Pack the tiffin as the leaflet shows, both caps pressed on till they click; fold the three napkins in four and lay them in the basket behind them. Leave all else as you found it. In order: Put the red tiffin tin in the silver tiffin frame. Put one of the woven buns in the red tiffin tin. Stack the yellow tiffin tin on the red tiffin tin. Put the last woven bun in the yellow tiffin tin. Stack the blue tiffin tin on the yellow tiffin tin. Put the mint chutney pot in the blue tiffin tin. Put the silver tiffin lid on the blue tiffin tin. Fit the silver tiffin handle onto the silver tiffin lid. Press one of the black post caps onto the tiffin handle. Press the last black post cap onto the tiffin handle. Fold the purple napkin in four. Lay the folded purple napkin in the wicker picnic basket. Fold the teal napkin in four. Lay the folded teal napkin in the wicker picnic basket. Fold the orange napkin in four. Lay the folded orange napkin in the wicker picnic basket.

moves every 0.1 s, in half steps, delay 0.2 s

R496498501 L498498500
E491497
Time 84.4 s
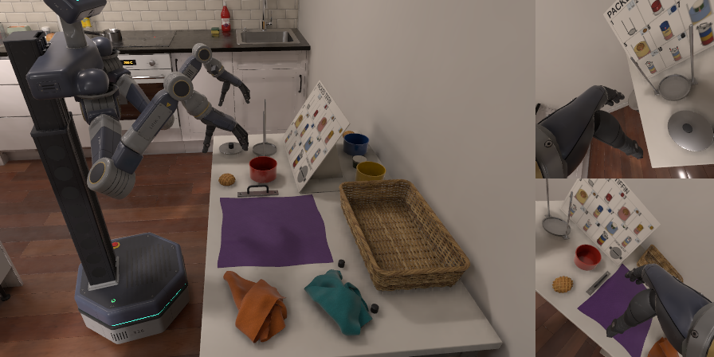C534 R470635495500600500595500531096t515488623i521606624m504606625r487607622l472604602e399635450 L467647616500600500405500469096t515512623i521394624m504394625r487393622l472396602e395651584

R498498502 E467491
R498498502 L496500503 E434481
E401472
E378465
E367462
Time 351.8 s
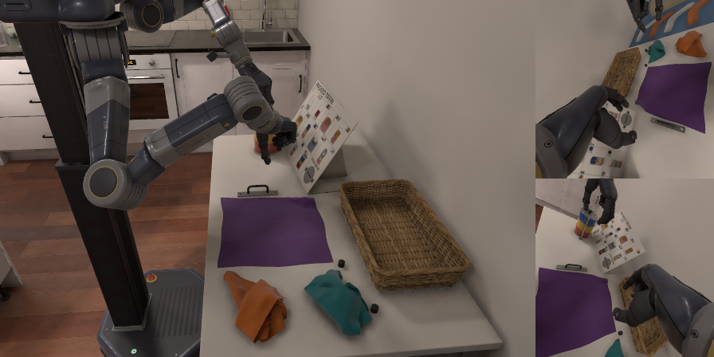C534 R506613447507599512549486586026t515519624i515575625m507544574r490541566l479539560e429602396 L493615521502600499423502564049t515484624i524421625m506420625r490460565l479461559e451544612

hold
hold
L496500500
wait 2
R496498502
hold
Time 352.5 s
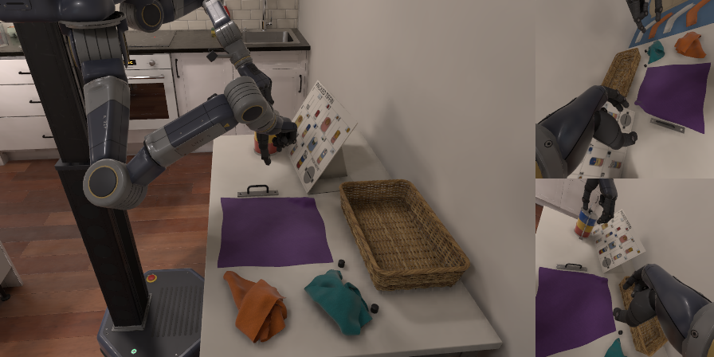C534 R506613447507599512549486586026t515519624i515575625m507544574r490541566l479539560e429602396 L493615521502600498423503564051t515486624i524420625m506420625r490460566l479461559e451544612

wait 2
R498502500 L498502500
R498510500e502510496 L498510500e500514500
R498524502e502524496 L498524502e500528500
R498538502e502536498 L498538502e500540500
R498548502e498544502 L498548500e502548498
R498550500e498546504 L498552500e502550498
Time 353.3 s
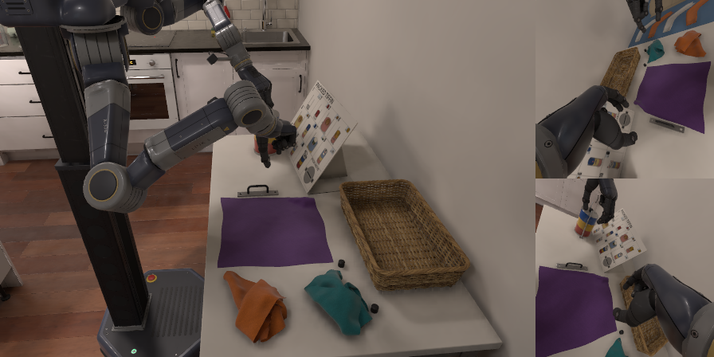C534 R506616447507599512549486586026t515519624i515575625m507544574r490541566l479539560e428605396 L493618521502600498423503564051t515486624i524420625m506420625r490460566l479461559e451547612

R498544500e500542502 L498544500e502544500
R498538500e502540500 L498538500e500540500
R498536502e502540500 L496538502e500540500
R498538502e502538500 L496538502e500538500
R498534502e502536498 L498534500e500536498
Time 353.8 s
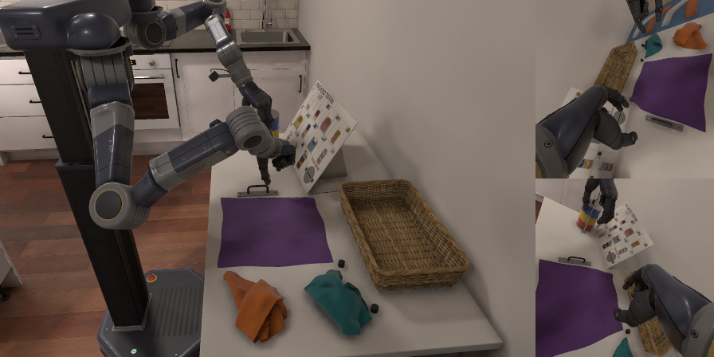C534 R506629447507599512549486586026t515519624i515575625m507544574r490541566l479539560e428617396 L493631521502600498423503564051t515486624i524420625m506420625r490460566l479461559e451560612

R498536500e502538498 L498536500e502536498
R498538500e502540500 L498540500e500540500
R496538500e502540500 L498538500e500540500
R498534502e502538498 L498534502e500536500
R498526502e506532495 L498528502e500528500
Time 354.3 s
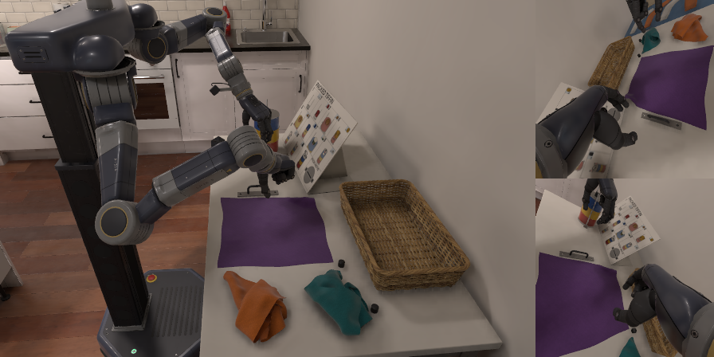C534 R506639447507599512549486586026t515519624i515575625m507544574r490541566l479539560e428628397 L493642521502600498423503564051t515486624i524420625m506420625r490460566l479461559e451570612

R498514500e506520495 Le500518500
L496504500
hold
hold
hold
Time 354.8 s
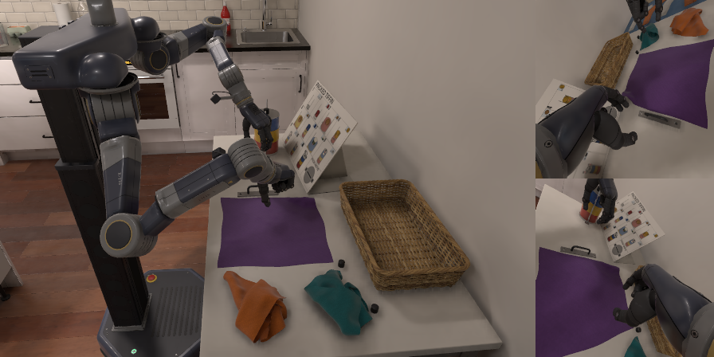C534 R506645447507599512549486586026t515519624i515575625m507544574r490541566l479539560e429635396 L493648521502600498423503564051t515486624i524420625m506420625r490460566l479461559e451577612

hold
R498500502 L500502500500502500500
L500504498500506500500
L498510494500512500500
L499516492500518500500t500498500i500501500m500501500
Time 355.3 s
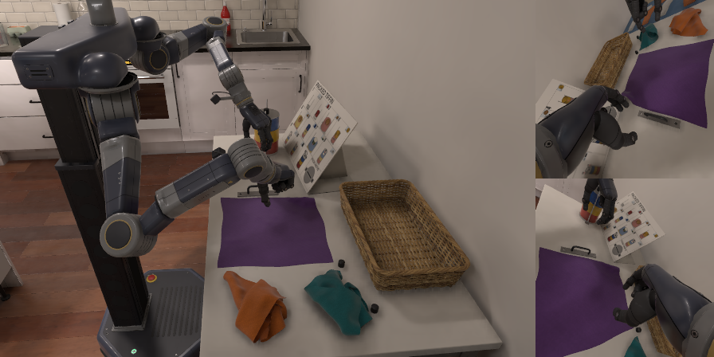C534 R506645447507599512549486586026t515519624i515575625m507544574r490541566l479539560e429635396 L493648521502600498424503565051t515486624i524420625m506420625r490460566l479461559e451577612

L499522490500522500500t500499500
L499524490500524500500t500499500e513494489
L499524490500524500500i500501500m500501500e515494485
L501522488498524498500t500499500e515496485
L501522488498526498500t500495500i500503500m500502500r500500499l500500499e515504485
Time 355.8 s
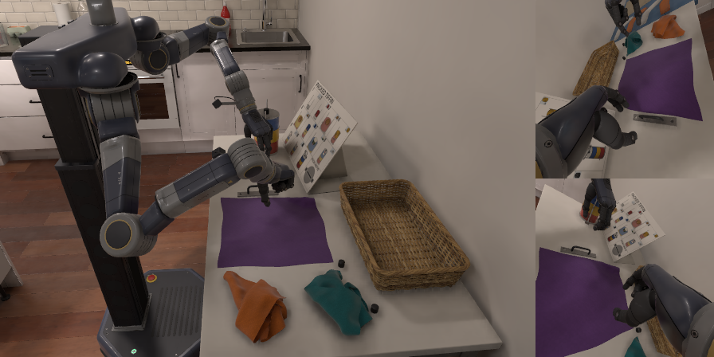C534 R506645447507599512549486586026t515519624i515575625m507544574r490541566l479539560e429635396 L493654518501600498438502578049t515485624i524421625m506421625r490460566l479461559e453577610

L501524490500526500500t500499500i500501500m501500500r500500501l501500500e515510487
L499524490500526500500m500501500e513518491
L499524488500526500500t500501500i500501500r500500501l500500501e513528491
L499524488500524500500i500501500
L499524488500524500500
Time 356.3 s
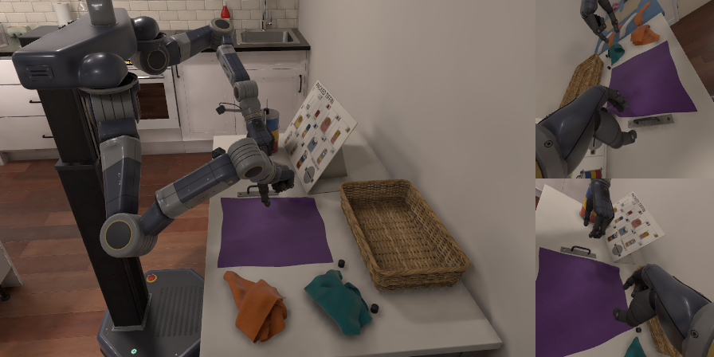C534 R506645447507599512549486586026t515519624i515575625m507544574r490541566l479539560e429635396 L494660515501600498458503591046t515483624i524423625m506423625r490460566l479461559e457578607

L499524488500526500500t500499500m500501500
L499524490500526500500
L501522492500524498500
L501518492500520498500i500501500
L498512494500514500500
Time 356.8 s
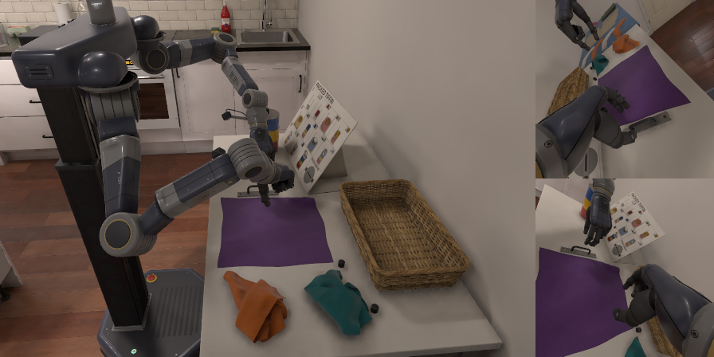C534 R506645447507599512549486586026t515519624i515575625m507544574r490541566l479539560e428634396 L494667512500600498481502598044t515483624i524424625m506424625r490460566l478461560e459590605

L498506498500508500500
L498502500
hold
hold
L498502502t500497500i500502500m500501500r500500499l501500499
L498506502t500492499i500504499m500503499r500500498l501500498
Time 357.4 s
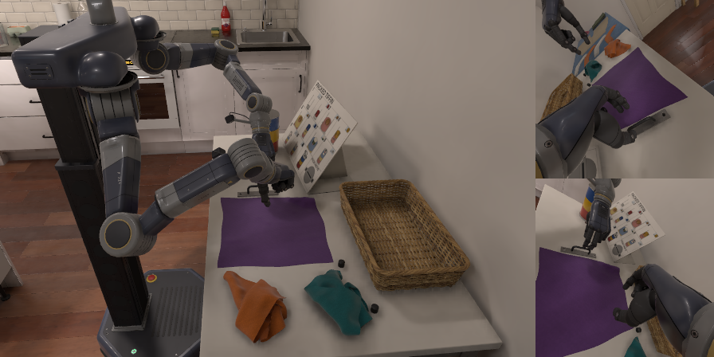C534 R506645447507599512549486586026t515519624i515575625m507544574r490541566l479539560e428634396 L494670510500600497490503599044t515483624i524424625m506424625r490460566l478461560e460595603

L498510502t500497500i500502500m500501500r500500499l501500500
L498516502t500492499i500504500m500504500r500500498l500500499
L498520502t500501500i500499500m500500501r500500501l500500501e502510496
L496522502500502500500t500494499i500503499m500503499r500500499l500500499e502510496
L498522502t500500501i500503500m500503500r500500501l500500501
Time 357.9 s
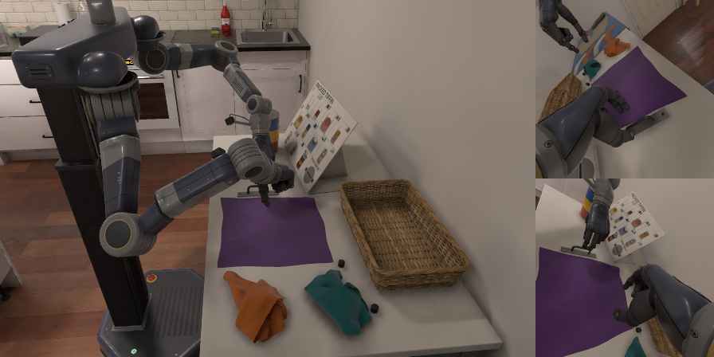C534 R506645447507599512549486586026t515519624i515575625m507544574r490541566l479539560e428634396 L494672510500600497490503599035t515477624i524428625m506426625r490460565l479461559e459597603

L498522502t500499500i500501500m500502500
L498522502t500494499i499504500m500504500r500500499l500500499
L496518502t500501500i500501500m500501500r500500501l500500501
L496512502t500496500i500502500m500502500r499500500l501500500
L500506502t500501501i501501501m500502501r500500501l500500501
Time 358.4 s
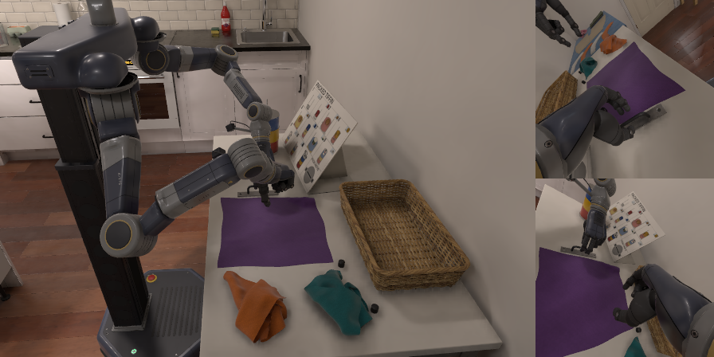C534 R506645447507599512549486586026t515519624i515575625m507544574r490541566l479539560e429635396 L494678511500600497491503600028t515473624i523431625m506430625r490460565l479461559e459601602

Lt500496500i500502500m500502500
L498500500t500502500i500501500
hold
hold
Lt500497500i500503500m500503500
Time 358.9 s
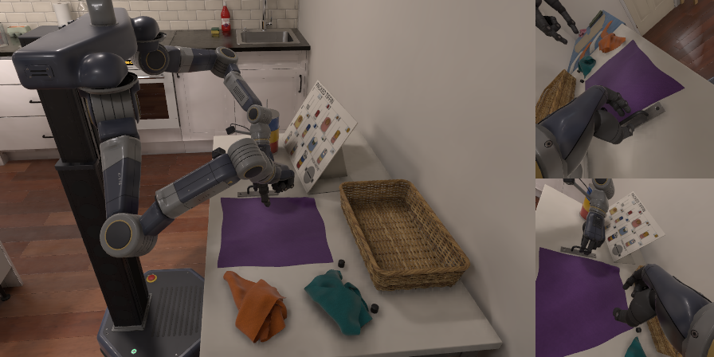C534 R506645447507599512549486586026t515519624i515575625m507544574r490541566l479539560e429635396 L494681511500600498491502600023t515471624i524434625m506433625r490460566l478461560e459602601

Li500504500m500504500
Li500504500m500504500
Lt500497500i500505500m500504500
Lt500497500i500504500m500504500
Lt500497500i500505500m500504500
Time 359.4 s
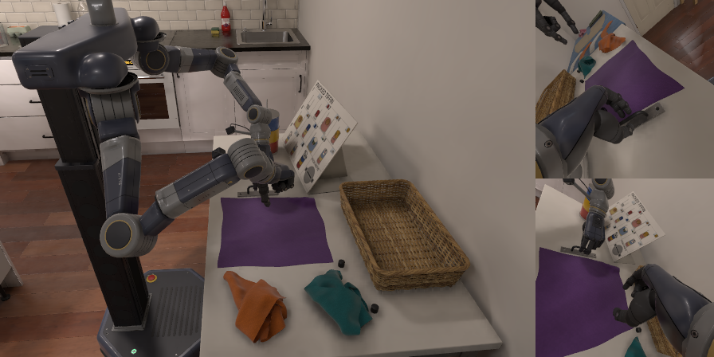C534 R506645447507599512549486586026t515519624i515575625m507544574r490541566l479539560e429635396 L494681511500600498491502600017t515469624i524438625m506437625r490460566l478461560e459602601

Lt500497500i500505500m500504500
Lt500497500i500505500m500504500
Lt500497500i500505500m500504500
Lt500496500i500501500m500504500
Lt500501500i500500499m500505500
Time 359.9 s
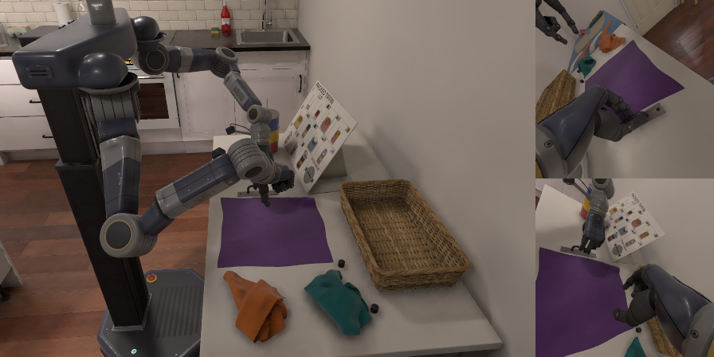C534 R506645447507599512549486586026t515519624i515575625m507544574r490541566l479539560e429635396 L494680511500600498491502600007t515465624i524444626m506443625r490460566l478461560e459602601

Lt500496499i499504499m500502499
Lt501487495i498509497m500505496r500500498l501500498
Lt502478492i497512496m500508495r500500497
Lt502477491m499509495l501499497
Li497512495r500500497
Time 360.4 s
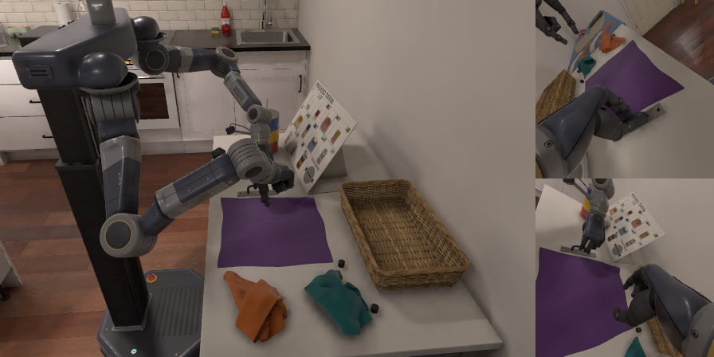C534 R506645447507599512549486586026t515519624i515575625m507544574r490541566l479539560e429635396 L494680511500600498491502600003t515464624i524446626m506446624r490460565l479461559e459602601

Lr500500497l501500498
Lr500500497l500500498
Lr500500497l500500498
hold
Lr500499497l500499498
hold
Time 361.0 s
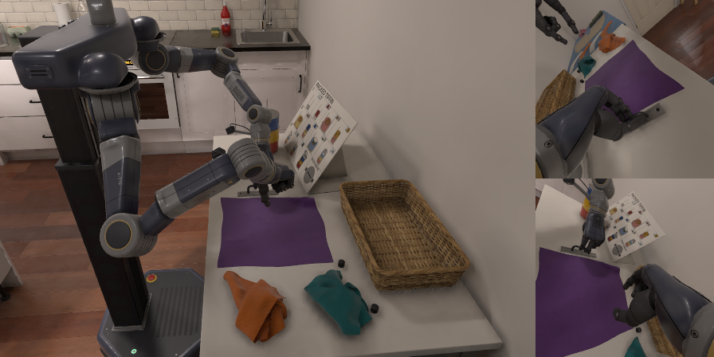C534 R506645447507599512549486586026t515519624i515575625m507544574r490541566l479539560e429635396 L494680511500600498491502600002t515464624i523446626m505446624r490460559l479460554e459602601

Le490524501
Lm500508496r499499499l500499498e476554502
Le468568499
Le466570493
Lr500499499e465570487
Le463570481
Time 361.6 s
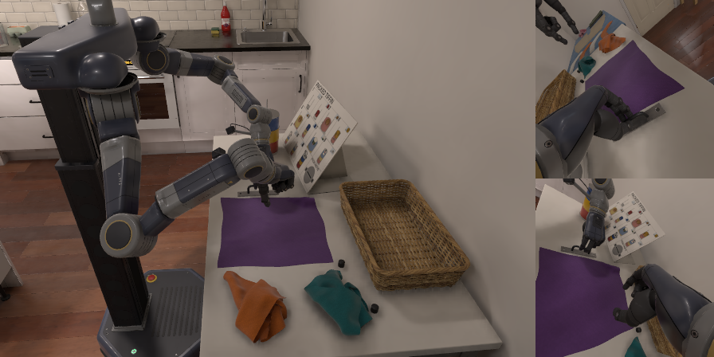C534 R506645447507599512549486586026t515519624i515575625m507544574r490541566l479539560e429635396 L494680511500600497491503600002t515463624i523446626m506446624r490459557l478458551e455611602

Le464568475
Le466564469
L498494500e480542476
L498486500e497512490
L498470500
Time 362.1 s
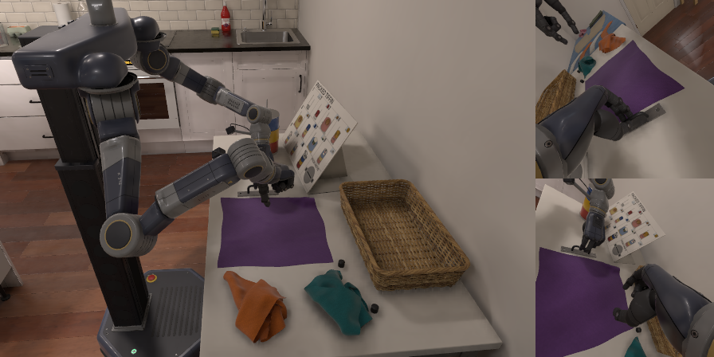C534 R506645447507599512549486586026t515519624i515575625m507544574r490541566l479539560e429635396 L494680511500600497491503600002t515463624i523446626m506446624r490458556l478458551e444630597

L498456502
L498442500
L498434500
L496430504
L495430510e519466514
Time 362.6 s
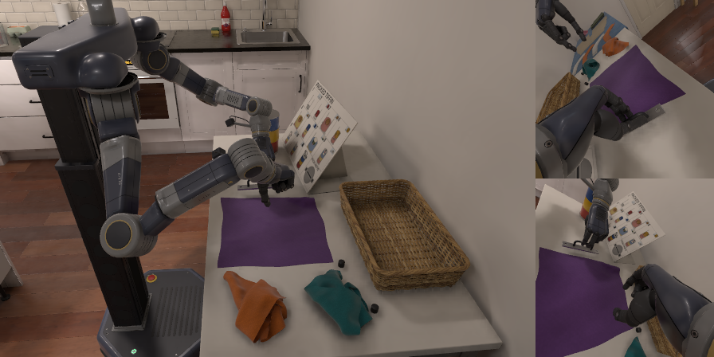C534 R506645447507599512549486586026t515519624i515575625m507544574r490541566l479539560e429635396 L494671511500600498491502600002t515463624i523446626m506446625r490458556l478458551e445629597

L495438514502492500500
L495448516502480500500
L493454517500474500500
L492456519498474500500
L492456521500474500500
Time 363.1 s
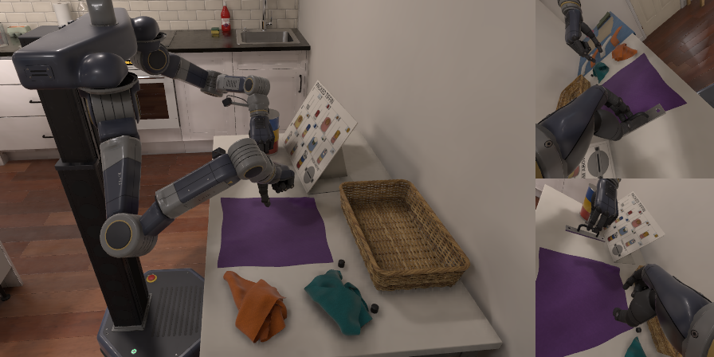C534 R506645447507599512549486586026t515519624i515575625m507544574r490541566l479539560e429635396 L493654513500600499484502599002t515463624i523446626m506446625r490458556l478458551e448622601

L492456521500474500500
L492456521500474500500e492480519
L492456523500474500500
L492456523500474500500
L492458523500474500500
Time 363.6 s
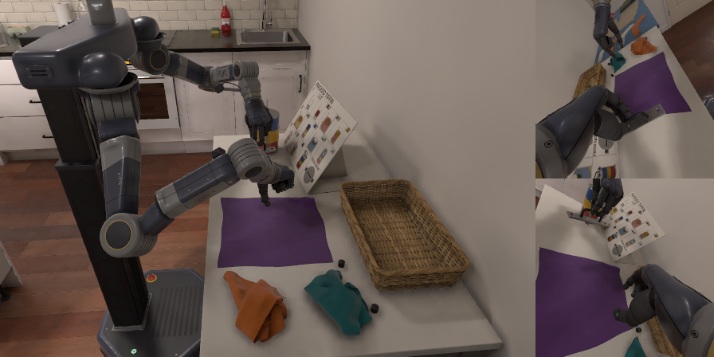C534 R506645447507599512549486586026t515519624i515575625m507544574r490541566l479539560e429635396 L492643519501600498460502591002t515463624i523446626m506446625r490458556l478458551e445619606

L492460525500474500500
L494464528500474500500
L494468530500474500500
L493472532500474502500
L495472542502474500500e484480521
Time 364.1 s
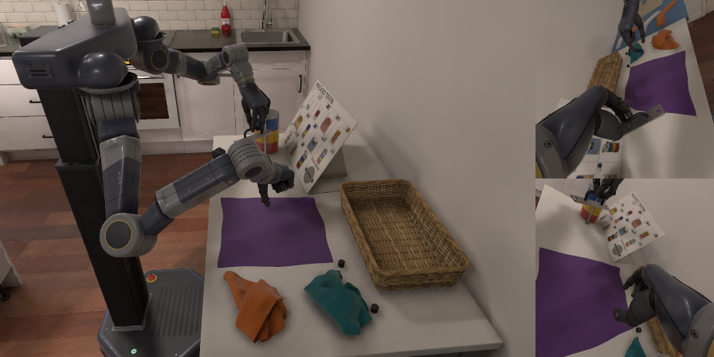C534 R506645447507599512549486586026t515519624i515575625m507544574r490541566l479539560e429635396 L491632526502600498438503578002t515463624i523446626m506446625r490458556l478458551e442614610

L496472554502474500500e474480526
L497480562500476500500e462490523
L497488566500476500500i498513495m500507497r500499500
L496492568500476500500
L498496570500478500500
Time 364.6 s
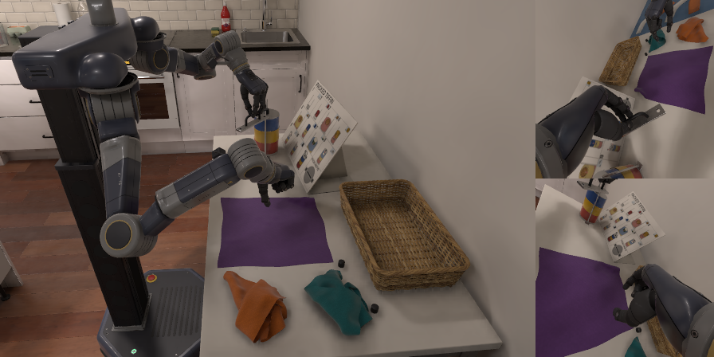C534 R506645447507599512549486586026t515519624i515575625m507544574r490541566l479539560e429635396 L490625538502600499421502561002t515463624i523446626m506446625r490458556l478458551e436611616

L500498570500478500500t503479492m499509496
L500498568502476500500e455504512
L498498568502476500500e455498512
L498498570500478500500e455500508
L500498570500478500500
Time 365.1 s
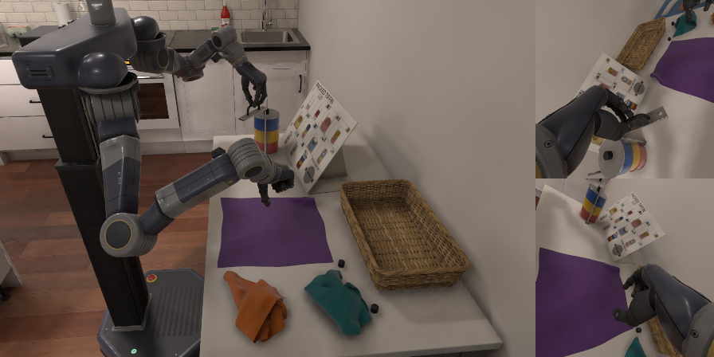C534 R506645447507599512549486586026t515519624i515575625m507544574r490541566l479539560e429635396 L490624557502600499409502542002t514463624i525448625m506445625r490457556l478458551e422613620

L500500568500476500500
L498498568502476500500
L498498568502478500500
L499498564500480500500e470496504
L499498556500480500500
